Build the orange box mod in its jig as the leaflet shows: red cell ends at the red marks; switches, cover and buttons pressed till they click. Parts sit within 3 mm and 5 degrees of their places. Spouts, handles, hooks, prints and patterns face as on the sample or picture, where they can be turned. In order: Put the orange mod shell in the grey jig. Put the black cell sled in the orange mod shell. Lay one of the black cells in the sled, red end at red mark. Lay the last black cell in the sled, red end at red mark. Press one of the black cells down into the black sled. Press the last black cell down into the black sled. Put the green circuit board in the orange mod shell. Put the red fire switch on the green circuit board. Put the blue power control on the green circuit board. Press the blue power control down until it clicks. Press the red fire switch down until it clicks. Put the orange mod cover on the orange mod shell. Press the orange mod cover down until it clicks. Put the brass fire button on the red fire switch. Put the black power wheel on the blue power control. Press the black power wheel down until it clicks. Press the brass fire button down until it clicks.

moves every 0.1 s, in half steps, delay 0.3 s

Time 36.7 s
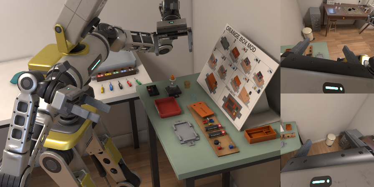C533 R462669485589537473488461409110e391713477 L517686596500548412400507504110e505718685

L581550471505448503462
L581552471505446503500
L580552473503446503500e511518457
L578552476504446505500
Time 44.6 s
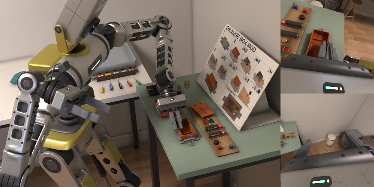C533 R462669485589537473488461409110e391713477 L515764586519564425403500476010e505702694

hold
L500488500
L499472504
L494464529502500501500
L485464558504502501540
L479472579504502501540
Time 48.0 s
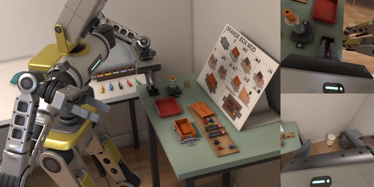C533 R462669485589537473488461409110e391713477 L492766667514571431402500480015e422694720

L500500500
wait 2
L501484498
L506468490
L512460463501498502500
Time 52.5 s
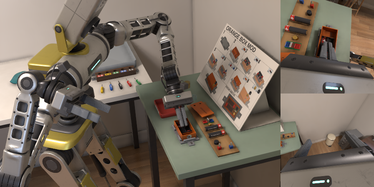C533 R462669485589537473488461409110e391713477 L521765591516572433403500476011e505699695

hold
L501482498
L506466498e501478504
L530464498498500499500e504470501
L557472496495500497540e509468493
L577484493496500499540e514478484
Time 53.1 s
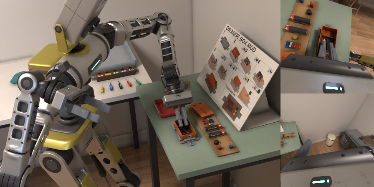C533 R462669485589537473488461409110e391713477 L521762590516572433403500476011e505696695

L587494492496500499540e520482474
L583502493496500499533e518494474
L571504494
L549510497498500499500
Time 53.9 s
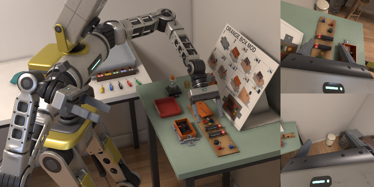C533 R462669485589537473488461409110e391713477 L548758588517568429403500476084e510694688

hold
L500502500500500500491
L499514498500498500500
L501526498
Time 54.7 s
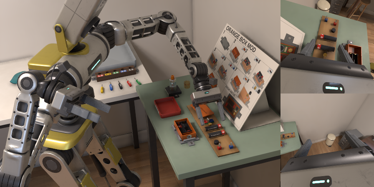C533 R462669485589537473488461409110e391713477 L550762588518568429403500475075e511695686

hold
L500500500500500500479
hold
hold
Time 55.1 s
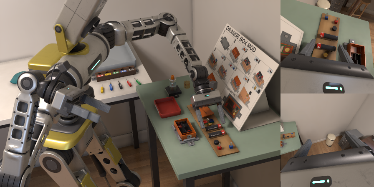C533 R462669485589537473488461409110e391713477 L549764588518568429403500475075e511696686

hold
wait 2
L498488501500508500500
L496476501500520500500
L490476503500538500500
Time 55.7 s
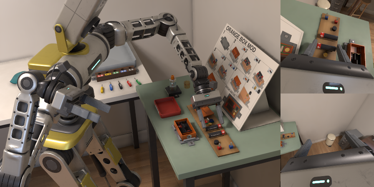C533 R462669485589537473488461409110e391713477 L549764588518568429403500475064e511696686

L480480504500554500500
L474480503500562500500
L472482504500562500500
L471488506500562500500
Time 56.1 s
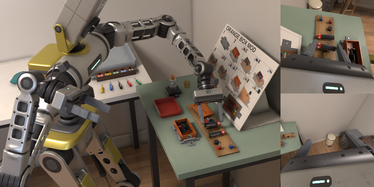C533 R462669485589537473488461409110e391713477 L547759589498569427400500502064e510700686

L469490509500562500500
L469492509500564500500
L469492509499564498500
L467492509500562500500
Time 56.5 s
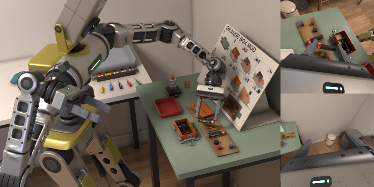C533 R462669485589537473488461409110e391713477 L541756590465568436412500548064e514703678

L465496510500562500500
L465498510500560500500
L470500511502556499500
L476502509502542499500
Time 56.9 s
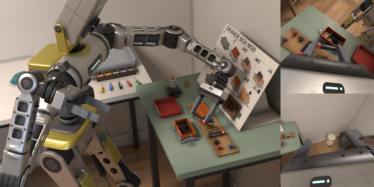C533 R462669485589537472488461409110e391713477 L533755592439568459445501583064e518704665

L481504505500526500500
L489504505500512500500
hold
hold
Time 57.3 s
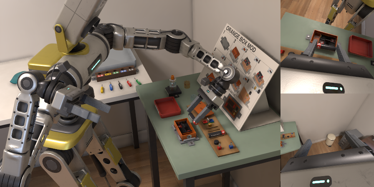C533 R462669485589537472488461409110e391713477 L528755594429568481475500597064e519703656

hold
L491500496
L481502493
L475506493e499500511
L475512493e499500511
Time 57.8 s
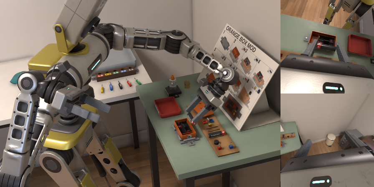C533 R462669485589537473488461409110e391713477 L527755594429568482476500597064e519704657

L484518496
L496520499
L500518500
L500514500
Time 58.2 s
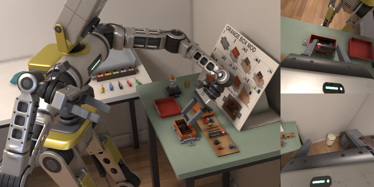C533 R462670485589537473488461409110e391713477 L522757592429568482476500597064e519704658

L500508500
hold
hold
L500502500500500500510
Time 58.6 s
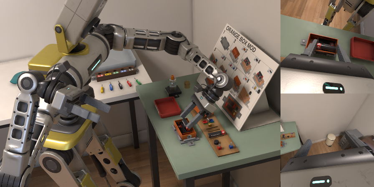C533 R462669485589537473488461409110e391713477 L522761592429568482476500597064e518706658

L500502500500500500507
hold
hold
hold
hold
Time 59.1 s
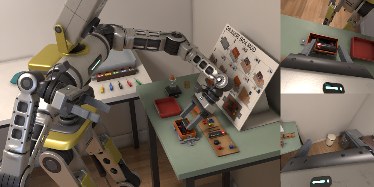C533 R462669485589537473488461409110e391713477 L522761592429568482476500597071e518706658

L501488498499492498500
L505478496499482498500
L512478492501464496500
L521486488503446495513
L531490483505440495500
L534494482505438495500
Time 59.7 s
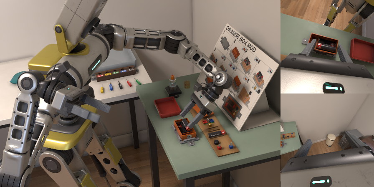C533 R462669485589537473488461409110e391713477 L523758592432569475466500594071e518704664

L538496479507438494500e489482543
L540498478507438494500e491480534
L542500478507436494500e493480527
L544502479507436496500
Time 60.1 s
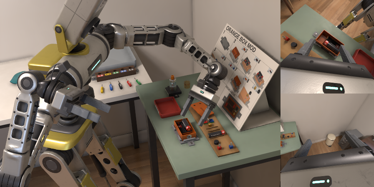C533 R462669485589537473488461409110e391713477 L529756588453573451427500569084e515701674

L546502479508436498500
L548504478508436500500
L548508478508436500500
L544508479508442500500
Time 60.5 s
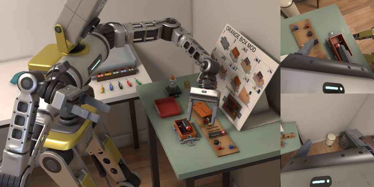C533 R462669485589537473488461409110e391713477 L539756583483578439404500527084e515697678

L535508484504458501500
L526508489502476501500
L513506494
L504502499
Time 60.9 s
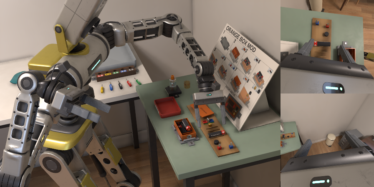C533 R462669485589537472488461409110e391713477 L549758578510581443401500483084e517692673

hold
L500500500500498500500
hold
hold
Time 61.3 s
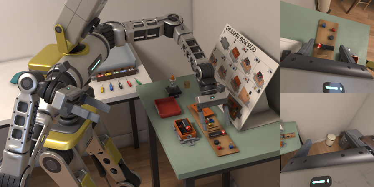C533 R462669485589537472488461409110e391713477 L551759577514582444403500476084e517692672

L498516501500502500491
L498530501
L500528500
L500518500
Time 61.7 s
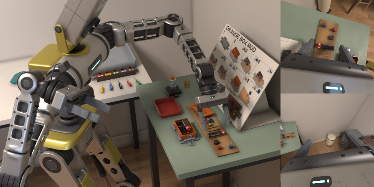C533 R462669485589537473488461409110e391713477 L551759577514582444403500475084e517692671

L501510502
hold
hold
L500498500500500500479
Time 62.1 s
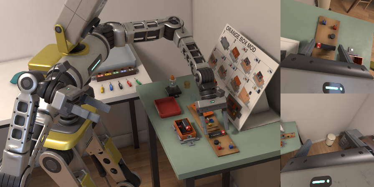C533 R462669485589537473488461409110e391713477 L551765577514582444403500476075e518695671

hold
hold
hold
L500500500
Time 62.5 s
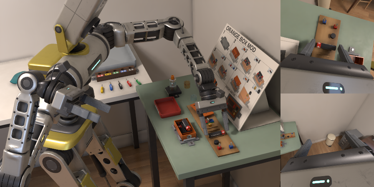C533 R462669485589537473488461409110e391713477 L551765578514582444403500476064e517695671

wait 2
L500488500500492500500e501482502
L496476501500482500500e500474506
L490474507502468499500e497480511
L483480513502456501500
L475480515500446500500
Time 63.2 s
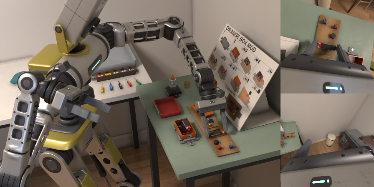C533 R462669485589537472488461409110e391713476 L551763577516582445404500472064e518692671

L468484519500438500500
L465484522498434501500
L463486523498434501500
L461490525500434500500e509508466
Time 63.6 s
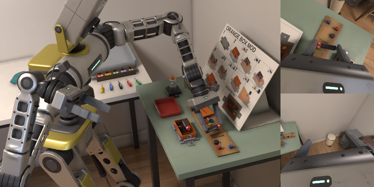C533 R462669485589537473488461409110e391713477 L546758581534582455420501440064e517691673

L458492527500434500500
L454494528500434500500
L452498530500434500500
L454500530501436502500
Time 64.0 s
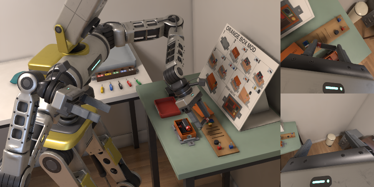C533 R462669485589537473488461409110e391713477 L538755586552582476459500409064e519693667

L454502528501440502500e506510446
L461504524502456499500e504498455
L471506516502474499500e503492472
L484506511501488502500
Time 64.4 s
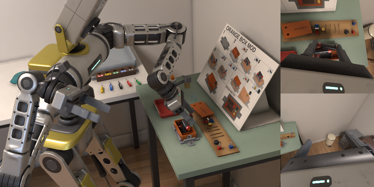C533 R462669485589537472488461409110e391713476 L527754592557582503506499400064e520697656

L493504504
L498502501500498500500
hold
hold
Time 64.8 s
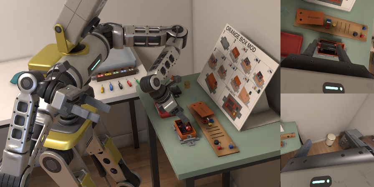C533 R462669485589537473488461409110e391713477 L522756595556582514524500403064e520697652

L495504491e501496487
L486510479e501488468
L486516479e501490468
L493520491e500502485
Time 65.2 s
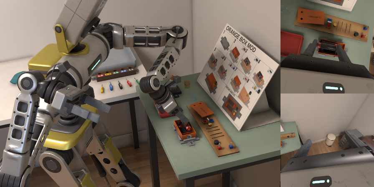C533 R462669485589537473488461409110e391713477 L522756595556582514524500403064e520696651

L499520498e499510496
L500518500498502501500e498510501
Le499506502
L498504501
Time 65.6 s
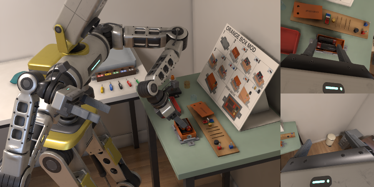C533 R462669485589537473488461409110e391713477 L520760592556582514524500403064e520696646

L500500500
hold
L500500500501500502510
L500500500500500500507
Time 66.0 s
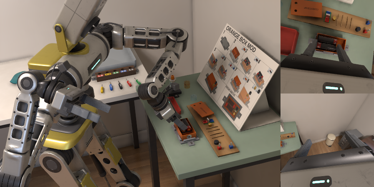C533 R462669485589537473488461409110e391714477 L519761592556582513523499403064e520697647

hold
hold
hold
hold
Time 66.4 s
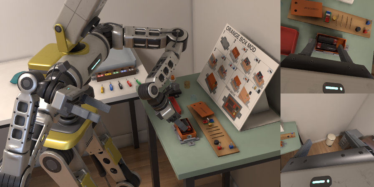C533 R462669485589537473488461409110e391714477 L519761592556582513524499403071e520697647

L500492500
L500484500501500502500
L500486500498500513500
L500494500494500524471
L498500501494500531500
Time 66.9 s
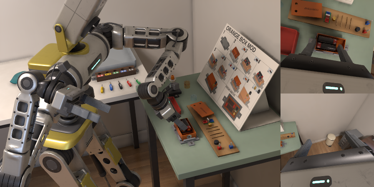C533 R462669485589537473488461409110e391714477 L519760592555582513523500403071e520696647

L498502499493500533500
L496502499491500534500
L496504499491500534500
L498504499493500533500
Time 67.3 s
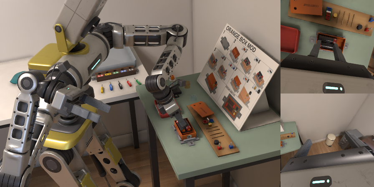C533 R462669485589537473488461409110e391714477 L519759592536593509523500403042e520696655

L498504499493500533500
L498508499492500529500
L498510501494500523500
L498520501498500513500
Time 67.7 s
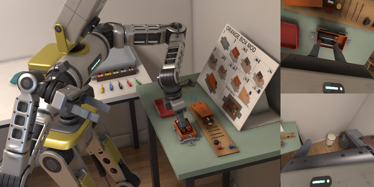C533 R462669485589537473488461409110e391714477 L518760591511599503523500403042e519697661

L498528501
L497530503
L495534505
L495530505
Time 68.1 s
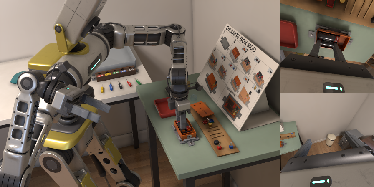C533 R462669485589537473488461409110e391713477 L518763591500600499523499403042e519700663

hold
hold
L499502502e502490501
L503480503e503482503
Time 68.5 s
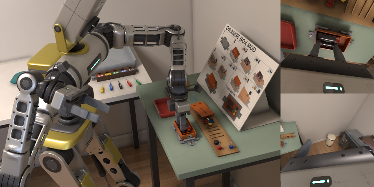C533 R462669485589537473488461409110e391714477 L518764591501600499523499403042e518701663

L522474504
L538488508
L529514506
L509528502
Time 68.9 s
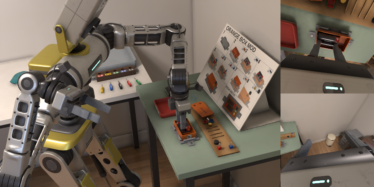C533 R462669485589537473488461409110e391713476 L520761592500600500523500403042e519698664

L497530503
L495534504
L495530505
hold
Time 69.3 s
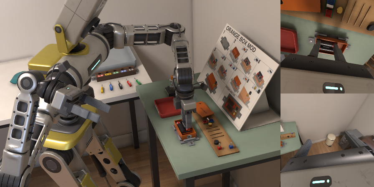C533 R462669485589537473488461409110e391713477 L523764593500600499524499403042e518700665

hold
hold
L499500502
L500474500500504500500
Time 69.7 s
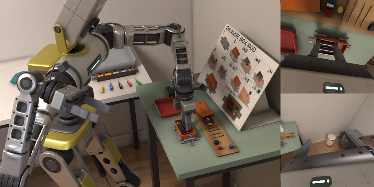C533 R462669485589537473488461409110e391714477 L523764593501600500523499403042e519700664

L510462497501524487500
L515470500501548475512
L522484504500560469500
L527492507497562468500
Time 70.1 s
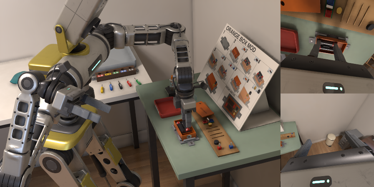C533 R462669485589537473488461409110e391713477 L524760593504600500516500401042e519697664

L529494508493560467500e490484544
L529494508489560470500
L529496508486558473500
L528500511485556475500
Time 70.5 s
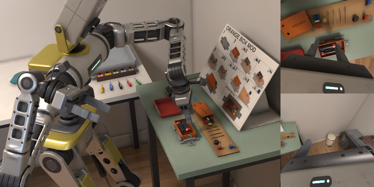C533 R462669485589537473488461409110e391713477 L530757594527596491469499405054e518694671

L528500511481556476500
L528500511479556479500
L529502513478556481500
L529504513477552486500
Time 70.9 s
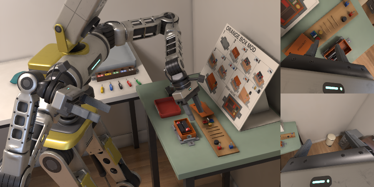C533 R462669485589537473488461409110e391713477 L536757596536587465431499427054e511694686

L524504510480544489500e478490531
L519504507483536492500
L519502507484530494500
L519506509488522495500
